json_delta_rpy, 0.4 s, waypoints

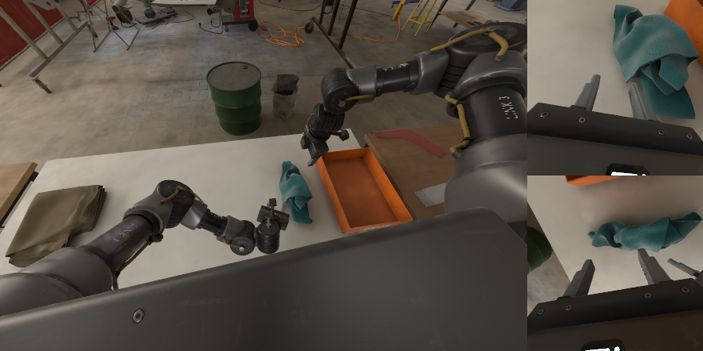R 503 -270 244, 17 0 -99, -99 0 -17, 70. L 388 -127 80, 71 -34 -62, -49 -87 -8, 47. Base. Head -12 58. Camera 118 -15 778, 52 -11 -85, -21 -98 0

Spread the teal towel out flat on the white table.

{"right": {"position": {"x": 0.0, "y": 0.2, "z": 0.1}}, "left": {"position": {"x": -1.8, "y": -5.2, "z": -0.3}, "rotation": {"roll": 1.4, "pitch": -1.9, "yaw": -1.9}}, "head": {"pan": 0.1, "tilt": 0.0}}
